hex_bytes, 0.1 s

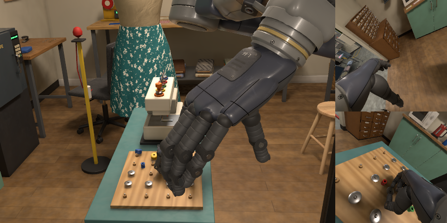R -16 644 972, 2 99 -13, -99 0 -15, 11, tips 17 27 107, 18 63 109, 6 44 74, -10 40 66, -22 39 59. L 52 210 336, 0 100 0, 95 0 31, 96, tips 15 12 123, 21 -106 124, 4 -106 125, -13 -107 122, -28 -104 102. Base. Camera 661, -2 39 92, 100 4 0

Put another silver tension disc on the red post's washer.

800800800800800800FFF7FF8347EC80B7D57DF8037FD7DD8018007D880C8017EE800800800800800800000800800800800800800800800800800800800800800800800800800
